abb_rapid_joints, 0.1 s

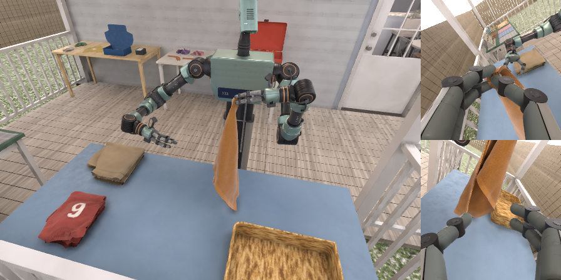R joints 5 51 93 127 -80 -21, 474 -273 1117, 16 96 -23, 87 -2 50, 53, tips 0 -35 146, 12 34 147, -12 35 147. L joints 44 4 115 85 -96 34, 480 24 1377, 10 -98 -19, -83 3 -56, 0, tips 0 7 144, 12 -1 146, -12 -3 147. Torso joints 797. Base. Camera 1268 73 1761, -79 -16 -59, -20 98 1
T_ROB_R: MoveAbsJ [5.5,51.4,93.4,126.8,-80.3,-20.9], vmax, fine, tool0;
T_ROB_R: g_MoveTo 52.7;
T_ROB_R: Set_thumb [0.0,-35.3,145.5];
T_ROB_R: Set_index [11.5,34.5,146.7];
T_ROB_R: Set_middle [-11.5,34.5,146.7];
T_ROB_L: MoveAbsJ [44.2,4.5,115.1,84.9,-96.3,34.5], vmax, fine, tool0;
T_ROB_L: g_MoveTo 0.0;
T_ROB_L: Set_thumb [0.0,6.6,144.4];
T_ROB_L: Set_index [11.5,-1.1,146.0];
T_ROB_L: Set_middle [-11.5,-2.7,146.6];
Set_torso [796.8];
Set_base [0.0,0.0,0.0];

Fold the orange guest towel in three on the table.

T_ROB_R: MoveAbsJ [5.2,51.8,93.5,127.7,-80.1,-21.0], vmax, fine, tool0;
T_ROB_R: g_MoveTo 53.3;
T_ROB_R: Set_thumb [0.0,-35.9,145.4];
T_ROB_R: Set_index [11.5,34.7,146.7];
T_ROB_R: Set_middle [-11.5,34.7,146.7];
T_ROB_L: MoveAbsJ [44.4,3.4,115.0,84.6,-95.9,33.7], vmax, fine, tool0;
T_ROB_L: g_MoveTo 0.1;
T_ROB_L: Set_thumb [0.0,-23.7,123.7];
T_ROB_L: Set_index [11.5,23.0,130.9];
T_ROB_L: Set_middle [-11.5,23.3,130.6];
Set_base [0.0,-0.2,0.0];
